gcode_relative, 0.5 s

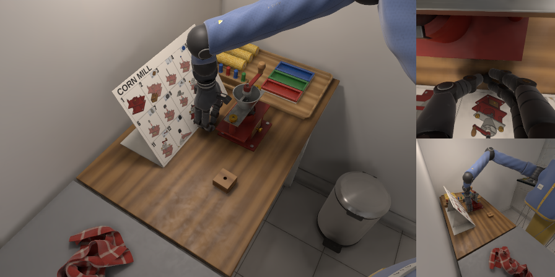R 836 -177 26, -3 -8 -100, -34 94 -6, 10, tips 0 -17 177, 15 16 178, -15 16 178. Base. Camera 221 301 873, 51 -39 -77, -60 -80 0

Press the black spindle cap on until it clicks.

G91 G1 X0.0 Y-0.9 Z30.0 A0.5 B0.6 C2.8 S0.0
